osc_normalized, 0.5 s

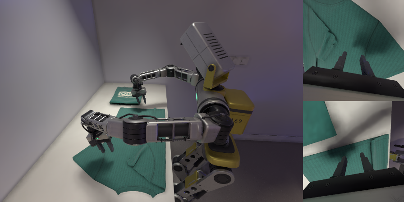R 488 -295 81, -26 -4 -97, -95 -16 26, 40. L 529 217 81, -26 -4 -97, 95 16 -26, 41. Base. Camera 199 683 685, 18 -85 -50, -97 -22 2

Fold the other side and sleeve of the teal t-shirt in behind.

[0.000, 0.000, 0.000, 0.000, 0.000, 0.000, 0.27, 0.000, 0.000, 0.000, 0.000, 0.000, 0.000, 0.26, 0.130, 0.000, 0.000]
